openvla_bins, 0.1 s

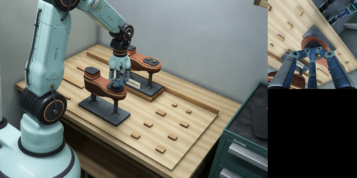R -67 -21 1353, -7 82 57, -93 -26 26, 0, tips 0 -7 147, 7 4 147, -6 4 147. Base. Camera 962, 7 -82 -57

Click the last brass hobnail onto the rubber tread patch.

128 130 130 128 128 128 0 128 128 128 128 128 128 128 128 128 128 128 128
